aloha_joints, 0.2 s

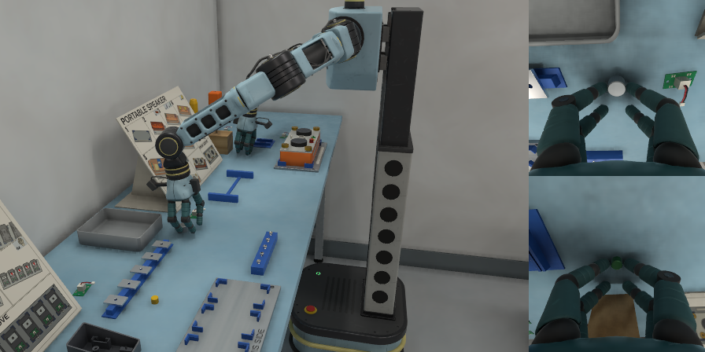R joints 57 22 -90 94 50 -79 -11, 425 -29 18, 14 -1 -99, 5 100 0, 18, tips 18 -17 131, 19 17 131, -19 16 131, -19 -17 131. L joints 69 68 -103 57 -81 66 -105, 408 572 21, -14 1 -99, -5 -100 0, 23, tips 19 19 131, 19 -20 131, -19 -20 131, -19 21 131. Torso joints 756. Base. Camera -22 1562 597, 21 -90 -39, -97 -22 -1
[1.207, 1.195, -1.793, 1.002, -1.408, 1.159, -1.834, 0.21, 0.019, 0.019, 0.131, 0.019, -0.020, 0.131, -0.019, -0.020, 0.131, -0.019, 0.021, 0.131, 0.996, 0.376, -1.567, 1.645, 0.876, -1.386, -0.187, 0.16, 0.018, -0.017, 0.131, 0.019, 0.017, 0.131, -0.019, 0.016, 0.131, -0.019, -0.017, 0.131, 0.756, 0.000, 0.000, 0.000]

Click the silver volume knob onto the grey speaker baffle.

[1.207, 1.195, -1.793, 1.002, -1.408, 1.159, -1.833, 0.14, 0.019, 0.017, 0.131, 0.019, -0.017, 0.131, -0.019, -0.015, 0.131, -0.019, 0.017, 0.131, 0.996, 0.375, -1.567, 1.645, 0.875, -1.386, -0.186, 0.10, 0.018, -0.013, 0.131, 0.019, 0.013, 0.131, -0.019, 0.011, 0.131, -0.019, -0.014, 0.131, 0.756, 0.000, 0.000, 0.000]
